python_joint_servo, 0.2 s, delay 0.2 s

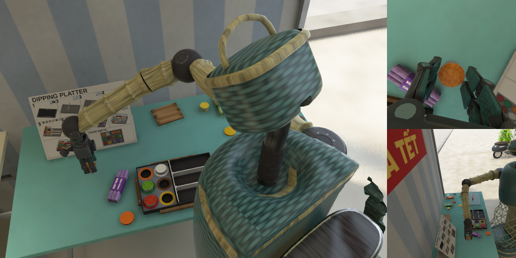R joints 93 -1 63 73 102 65 4, 771 224 901, 1 0 -100, 92 -39 1, 47. Torso joints 767. Base. Camera -192 350 2039, 55 -38 -74, -60 -80 -3
arm.servo_j([1.627, -0.020, 1.096, 1.271, 1.773, 1.133, 0.068])
arm.gripper.move(0.047)
torso.move(0.767)
base.move(0.000, 0.000, 0.000)

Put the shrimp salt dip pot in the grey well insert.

arm.servo_j([1.737, 0.159, 1.079, 1.594, 1.743, 1.109, 0.186])
arm.gripper.move(0.044)
